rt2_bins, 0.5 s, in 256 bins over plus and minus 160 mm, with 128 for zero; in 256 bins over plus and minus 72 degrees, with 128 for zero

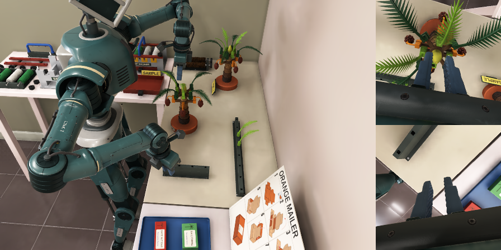R 317 -303 1012, 14 20 -97, 82 -57 0, 19. L 321 103 1144, -8 0 -100, -2 100 0, 19. Base. Camera 429 -978 1823, -5 75 -66, 100 7 0

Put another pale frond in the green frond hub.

0 128 128 128 128 128 128 211 178 113 145 128 127 127 195 128 128 128
